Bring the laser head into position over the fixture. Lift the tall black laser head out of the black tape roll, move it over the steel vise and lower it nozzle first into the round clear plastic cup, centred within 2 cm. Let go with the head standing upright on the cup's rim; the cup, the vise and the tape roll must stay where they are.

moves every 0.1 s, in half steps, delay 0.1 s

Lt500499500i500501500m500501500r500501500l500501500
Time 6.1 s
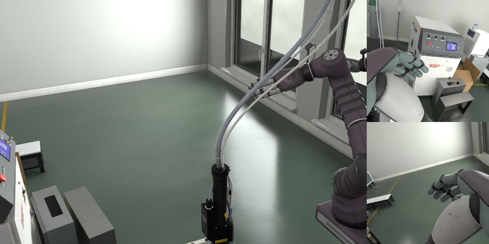C525 R666641677417555503492483598114t515476637i521609641m504609641r487610636l472611618e776622581 L574617578457563565588512547114t515524637i521391641m504391641r487390636l472389618e631645480

L501504488t500489502i500512500m500512500r500512500l501510503
L501510469501500497500t500488502l500511502
L500520436502500495500t500485501i500512500m500512500r500512500l500515501
L500528408501498493500t500493500i500510500m500510500r500505500l500505500
L498532384503500492500t500495500i500505500m500505500r500505500l500505500e515580441
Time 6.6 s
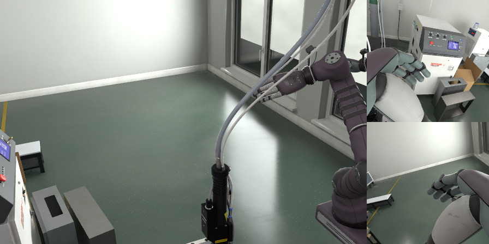C525 R666641677417555503492483598114t515476637i521609641m504609641r487610636l472611618e775622581 L574620569458563565588509547086t515508639i521407641m504406641r488404636l472405621e633651475

L500534370502500490500t500499500i500499500m499500500r500505500e513588441
L499534364503502488500t500490501i500503500m500501500e511592447
L499532362503504488500t500498500i500501500m500501500e514590454
L494528362503506488500t500492501i500506500m500503500r500501500e511584462
L489526360503506488500t500504500i500501500m500502500e510576469
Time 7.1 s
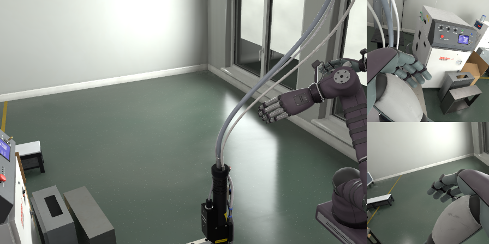C525 R666641677417555503492483598114t515476637i521609641m504609641r487610636l472611618e776622581 L574627541464564568589501546077t515502640i521410641m504409641r488409636l472407621e635670464

L483526361503508488500e528564474
R501500502 L476526361506510489500t500505499e530554480
L466528364508512490500i500499500e527550483
L455532369512514492500e525542487
L441540375515514495500
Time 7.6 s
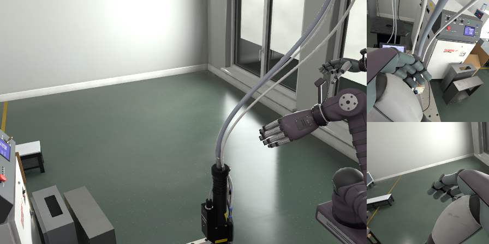C525 R666641677417555503492483598114t515476637i521609641m504609641r487610636l472611618e776622581 L569632512475563574592492538080t515505639i521411641m504411641r488410636l472407621e640682460

L431546382518516496500e503538492
L420552392522516501500e486548493
L409560403526518504500e465554496
L402566415531520506500e447566500
L397574428535522508500e450556501
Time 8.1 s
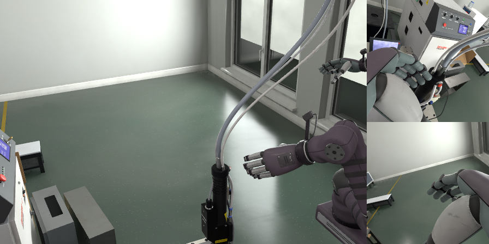C525 R666641677417555503492483598114t515476637i521609641m504609641r487610636l472611618e776622581 L552643490486549586596486523080t515505639i521411641m504411641r488410636l472407621e636693458

L398574445537522509500e460544503
L404572458539522513500e466532502
L412568472539522513500e461532507
L417564483538522516500e453532508
L426560492538522516500e450532512
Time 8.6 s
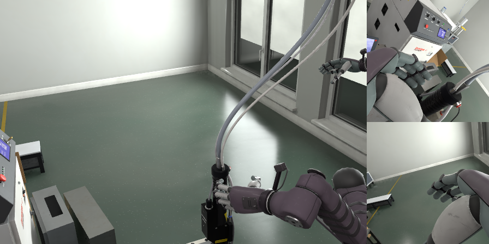C525 R666641677417555503492483598114t515476637i521609641m504609641r487610636l472611618e776622581 L533657481499522597600491503080t515505639i521411641m504411641r488410636l472407621e627701460

L434554499535520515500e448528515
L445544505532518512500e452522515
L458534508525516511500e458514515
L473522508517510508500e472512511
L487510506e483504506
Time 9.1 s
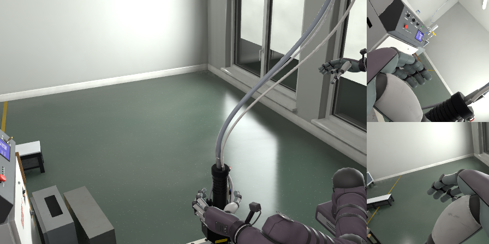C525 R666641677417555503492483598114t515476637i521609641m504609641r487610636l472611618e776622581 L522665482512501599599501488080t515505639i521411641m504411641r488410636l472407621e617705463

Le496504502
hold
L501498502500500500500
hold
hold
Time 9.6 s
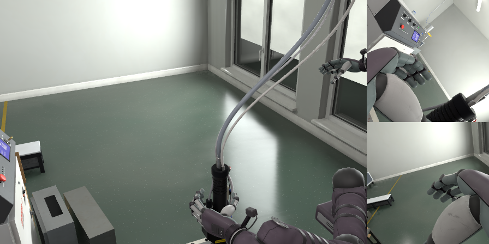C525 R666641677417555503492483598114t515476637i521609641m504609641r487610636l472611618e776622581 L521666482512500599599502488080t515505639i521411641m504411641r488410636l472407621e616705463

L505500515t500495500i500505500m500505500r500505500l500505500e517496494
Re500500500 L509502529t500490501m500503500e530494489
L514502549t500496500m500504500e545490484
L515504561t500488500i500507499m500504499e551488481
L514500575500498500500t500503500i500501500m500501500e556480483
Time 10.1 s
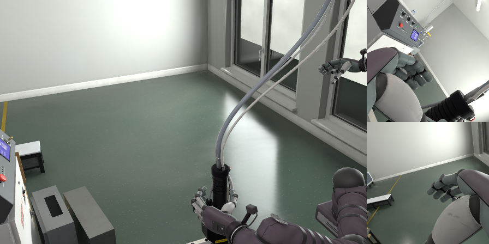C525 R666641677417555503492483598114t515476637i521609641m504609641r487610636l472611618e776622581 L523666488512500599599502488066t515497640i521417640m504416640r488414636l472412621e622704461

L512500580i500499500e555468486
L511500576e548462489
L509500568e539462493
L508498551e524466495
L507498539e519472498
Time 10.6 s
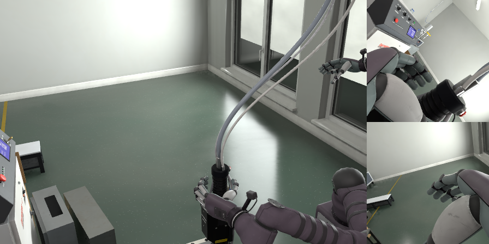C525 R666641677417555503492483598114t515476637i521609641m504609641r487610636l472611618e776622581 L525666503512500599599502488070t515501640i521416640m504415641r488414636l472412621e631697459

L504498523
hold
hold
hold
hold
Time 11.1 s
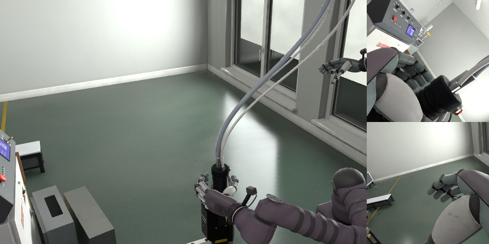C525 R666641677417555503492483598114t515476637i521609641m504609641r487610636l472611618e776622581 L525667506511500599599502489070t515501640i521416640m504415641r488414636l472412621e632695459

hold
hold
L503496503
hold
hold
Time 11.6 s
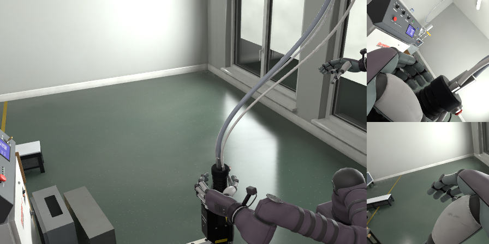C525 R666641677417555503492483598114t515476637i521609641m504609641r487610636l472611618e776622581 L525666506511500599599502489070t515501640i521416640m504415641r488414636l472412621e633695459

hold
Lt500495500i500505500m500505500r500505500l500505500
hold
Li500505500m500505500r500505500l500505500
Lt500497500i500505500m500505500r500505500l500505500
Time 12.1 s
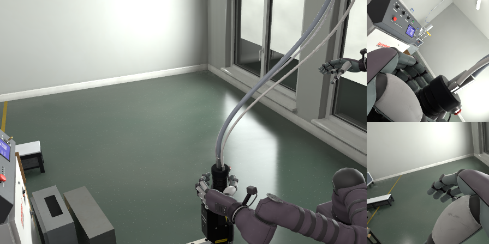C525 R666641677417555503492483598114t515476637i521609641m504609641r487610636l472611618e776622581 L525666506511500599599502489061t515496640i521421641m504420641r488419636l472417621e633695459

Li500505500m500505500r500505500l500505500
Lt500498500i500505500m500505500r500505500l500505500
Lt500497500i500505500m500505500r500505500l500505500
Lt500497500i500499500m500505500r500505500l500505500
Lt500496500i500499500m500505500r500505500l500499500
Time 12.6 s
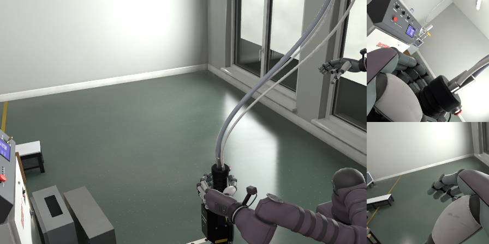C525 R666641677417555503492483598114t515476637i521609641m504609641r487610636l472611618e776622581 L525666506511500599599502489050t515492640i521426641m504428641r488427636l472424621e633695459

Lt500496500m500505500r500505500l500499500
Lt500496500m500500499r500502500
Lt499496500r500500499
L503498503
Lt500500499r500501500
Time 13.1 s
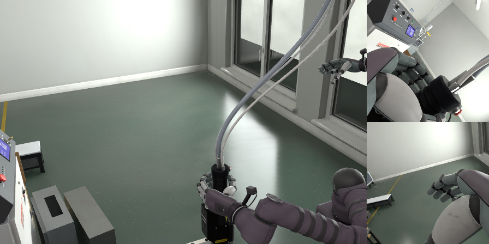C525 R666641677417555503492483598114t515476637i521609641m504609641r487610636l472611618e776622581 L525666506511500599599502489046t515488640i521425641m504428640r487428636l472422621e633695459

Lt501486497i500508498m500505499r500502500l500501500
Lt502470493i499517496m500509498r500504499l500502500
Lt503460488i499522494m500512496r500506498l500503500
Li499518495r501507498
Lt503460488i500520495m501514496
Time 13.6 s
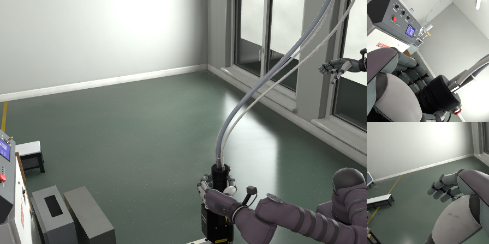C525 R666641677417555503492483598114t515476637i521609641m504609641r487610636l472611618e776622581 L525666506512500599599502488040t515484639i520429640m504429640r487429636l472423621e633695459

Ll500503500
Li500520494
hold
hold
L502492504
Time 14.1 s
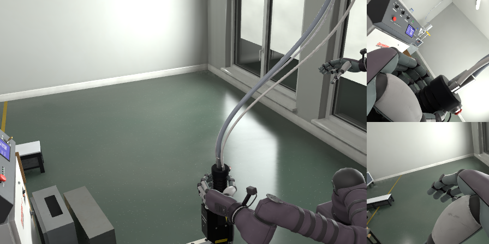C525 R666641677417555503492483598114t515476637i521609641m504609641r487610636l472611618e776622581 L525666506512500599599502488040t516485639i521430640m504430641r488429636l472423621e632695459

L502486504e503480501
L504482505e503470501
L507478506500500500500e505466502
L513474509e507468501
L517468512t504459487i500520494r500505499e514466502
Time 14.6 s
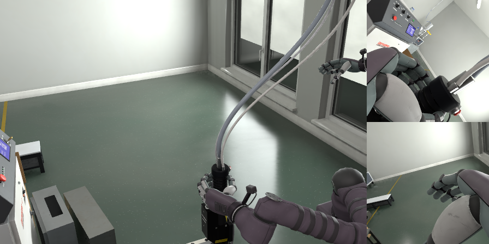C525 R665641677417555503492483598114t515476637i521609641m504609641r487610636l472611618e776622581 L525666506512501599599501488040t513485639i520430640m504430641r488429636l472423621e634691459

L521460517e520456504
L521446517e519448507
L517432514e512440512
L510418508e502442514
L506408504e492446517
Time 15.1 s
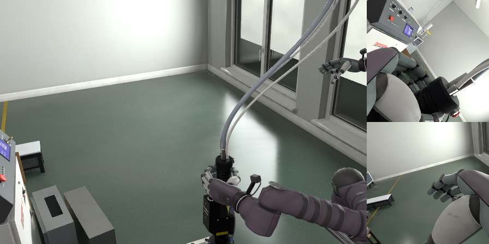C525 R666641677417555503492483598114t515476637i521609641m504609641r487610636l472611618e776622581 L529656509512501599599501488040t512485639i519430640m504430641r487429636l472423621e637680460

L503400501e483452516
L503394501e480454518
L503392501e483454521
L497394499503492503500e492450521
L489398494503482503500
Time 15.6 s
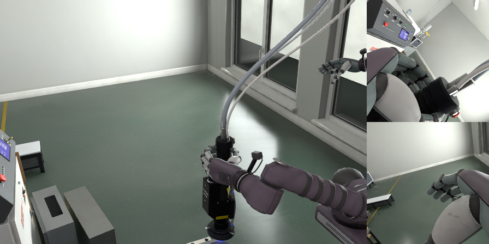C525 R665641677417555503492483598114t515476637i521609641m504609641r487610636l472611618e776622581 L528637508511501599599501489040t511485639i519430640m504430641r487429636l472422621e634670464

L473406484503472503500
L457418473503466503500
L436436461503460501500
L419456453501458502500
L408472448501454502500
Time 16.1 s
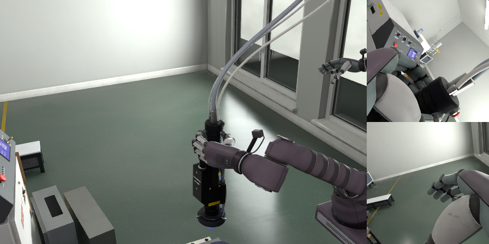C525 R665641677417555503492483598114t515476637i521609641m504609641r487610636l472611618e776622581 L516624502487500599599501513040t511485639i519430640m504430641r487429636l472423621e634659470

L403482446501454502500
L400486445501452502500
L400488445501452502500l500502500
L399488447502450504500
L399488447502450504500
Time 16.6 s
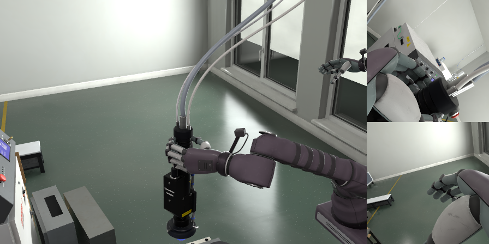C525 R665641677417555503492483598114t515476637i521609641m504609641r487610636l472611618e776622581 L493623489456501590590501544040t510485639i519431640m504430641r487428636l472421621e626652476

L397488448501450502500
L397488448501450502500
L397488448501450502500
L398488450501450502500
L401488451499452503500
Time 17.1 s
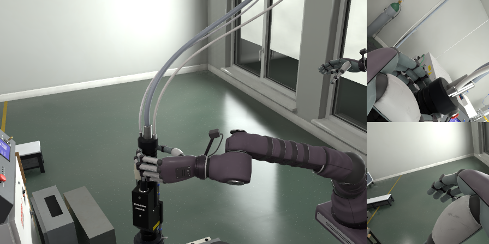C525 R665641677417555503492483598114t515476637i521609641m504609641r487610636l472611618e776622581 L469624477428500570570500572040t509485639i519431640m504429641r487428636l472421621e612646487

L409488456499456503500
L423490461497464503500
L440494470497476503500
L460500481l500502500
L478506490498492501500
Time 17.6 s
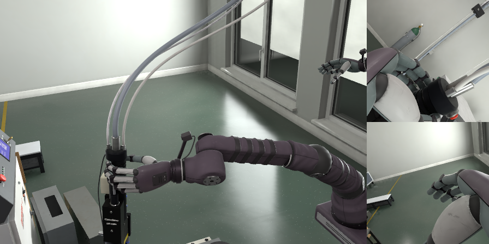C525 R665641677417555503492483598114t515476637i521609641m504609641r487610636l472611618e776622581 L452626467415500553553501585040t508485639i519431640m504429641r487427637l472420621e595649499

L492502497
hold
hold
hold
hold
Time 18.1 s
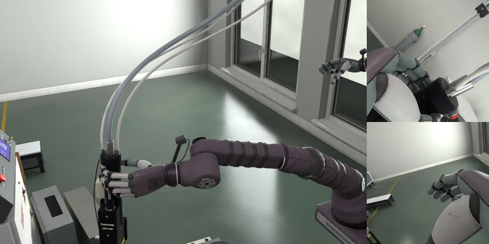C525 R665641677417555503492483598114t515476637i521609641m504609641r487610636l472611618e776622581 L450628467415500552552501585040t508485639i519431640m504429641r487427637l472420621e593651500

hold
L507490501
L507496501
L508508503
L508516503
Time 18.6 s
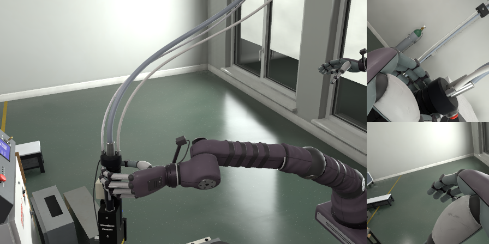C525 R665641677417555503492483598114t515476637i521609641m504609641r487610636l472611618e776622581 L450630467415500552552501585040t508485639i519431640m504429641r487427637l472420621e594650499

L509524505
L509530505
L509532505499498503500
L506534504
L505528502
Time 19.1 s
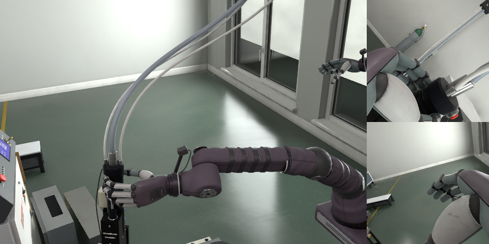C525 R665641677417555503492483598114t515476637i521609641m504609641r487610636l472611618e776622581 L451638468414500552552501586040t508485639i519431640m504429641r487427637l472420621e597649496

L505522502
L504514500
L504506500
L501498497
L499494494
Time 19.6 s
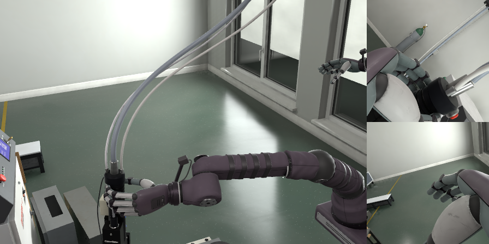C525 R665641677417555503492483598114t515476637i521609641m504609641r487610636l472611618e776622581 L451644467414500552552501586040t509485639i519431640m504429641r487427637l472420621e598650494

L494496487
L490498483
L486498480
L487500477
L489500481
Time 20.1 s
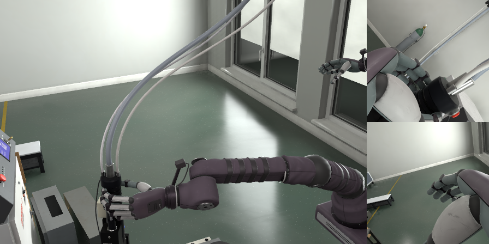C525 R665641677417555503492483598114t515476637i521609641m504609641r487610636l472611618e776622581 L448644464415500552552501585040t512485639i520430640m504429641r487428636l472421621e594655493

L493500485
L496498491t505459487i500521493l500502500
L498498496498498501500
hold
hold
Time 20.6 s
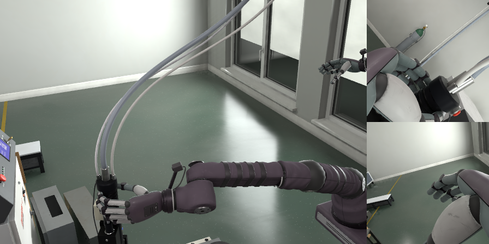C525 R666641677417555503492483598114t515476637i521609641m504609641r487610636l472611618e776622581 L447645462414500552552501586040t513485639i520430640m504430641r487429636l472423621e591659493

L504496500498498501500t503459487l500502500
hold
hold
L503496501
Lt502459487r501506498l501501500
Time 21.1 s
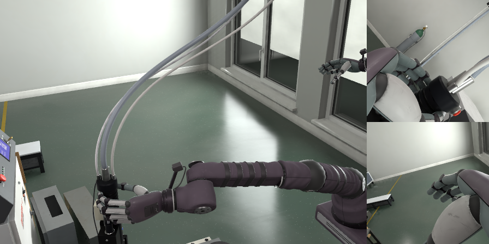C525 R666641677417555503492483598114t515476637i521609641m504609641r487610636l472611618e776622581 L447645462414500551551502586040t513485639i520430640m504430641r487429636l473423621e592658493

L503490501
hold
Lt501459487
hold
L504498500t500474494i501513496m500508497r500503499
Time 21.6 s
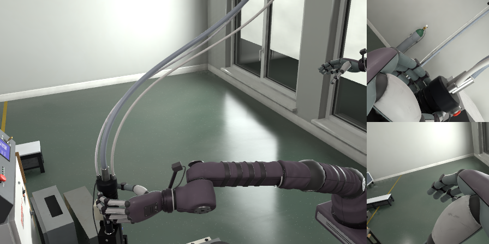C525 R665641677417555503492483598114t515476637i521609641m504609641r487610636l472611618e776622581 L447645462414500551551501586040t513485639i519430640m504430641r487429636l473423621e591658494

L504498500498500501500t500496500i500502500m500502500r500501500l500501500
Lt500502500i500498500m500498500r500498500l500498500
Lt500503500i500496500m500496500r500496500l500496500
Lt501509500i501492500m500492500r500492500l500491500
Lt502521499i502479499m500481499r500484500l500484500
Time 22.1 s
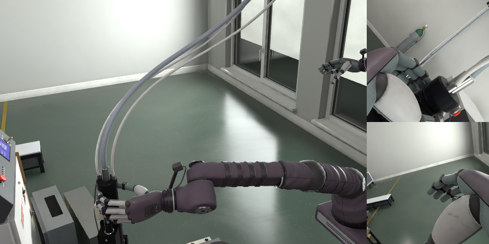C525 R666641677417555503492483598114t515476637i521609641m504609641r487610636l472611618e776622581 L447644462414500552552502586050t513490640i519425641m504425641r487424636l473419621e591659493

Lt502520499i501481499m500486499r500485500l500488500
Lt501510500i501492500m500492499r500492499l499494500
Lt501500501l499501500
Lt500497500
Li500502500
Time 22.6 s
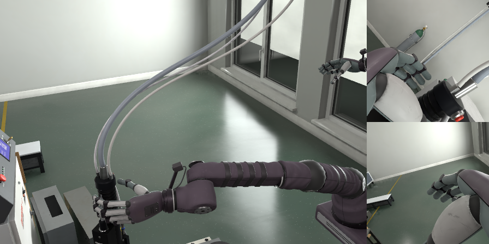C525 R666641677417555503492483598114t515476637i521609641m504609641r487610636l472611618e776622581 L447645462414500551551502586080t515506640i521411641m504411640r487411636l472408621e591659493

Lt500499500i500501500
L504500500
L513502494
L526504486
L544504476
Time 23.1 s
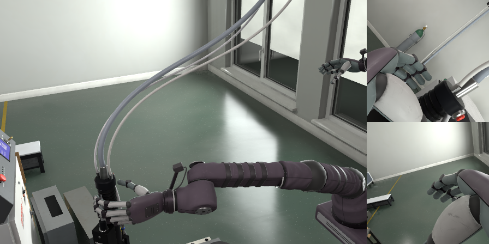C525 R666641677417555503492483598114t515476637i521609641m504609641r487610636l472611618e776622581 L448646461414500551551502586079t515505640i521412641m504411640r487411636l472408621e593658492

L559500466
L576496459
L586490452
L591482449
L588476451
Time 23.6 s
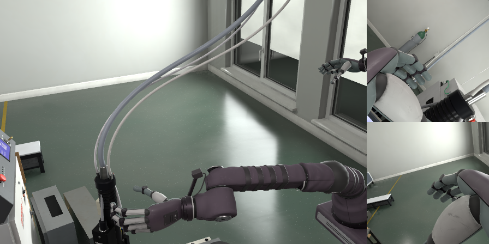C525 R666641677417555503492483598114t515476637i521609641m504609641r487610636l472611618e776622581 L463645452414500551551502586079t515505640i521412641m504411640r487411636l472408621e608654483

L577474456
L563476465
L549480473
L536486482
L521490493
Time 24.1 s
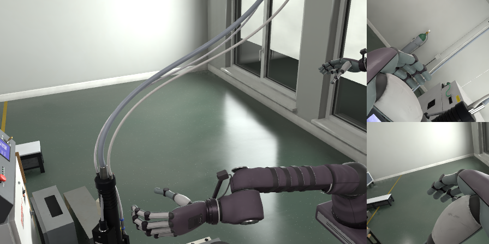C525 R666641677417555503492483598114t515476637i521609641m504609641r487610636l472611618e775622581 L476641444414500551551502586079t515505640i521412641m504411640r487411636l472408621e619652478

hold
hold
hold
hold
hold
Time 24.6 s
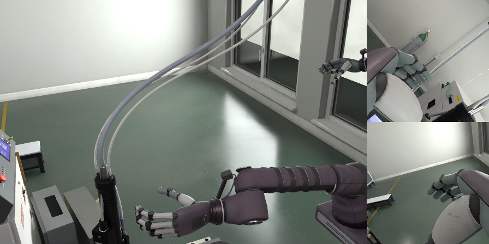C525 R666641677417555503492483598114t515476637i521609641m504609641r487610636l472611618e775622581 L477641444414500551551502586079t515505640i521412641m504411640r487411636l472408621e620652478

hold
hold
hold
hold
hold
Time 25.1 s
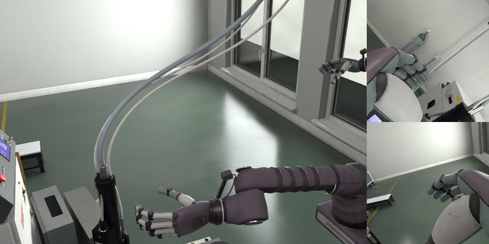C525 R666641677417555503492483598114t515476637i521609641m504609641r487610636l472611618e775622581 L477641444414500551551502586079t515505640i521412641m504411640r487411636l472408621e620652478

hold
hold
hold
hold
hold
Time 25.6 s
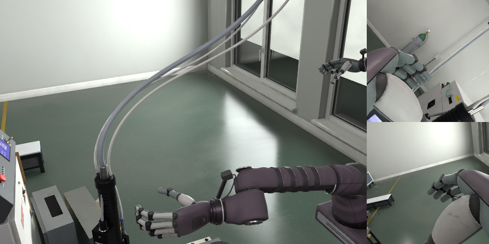C525 R666641677417555503492483598114t515476637i521609641m504609641r487610636l472611618e775622581 L477641444414500551551502586079t515505640i521412641m504411640r487411636l472408621e620652478

done
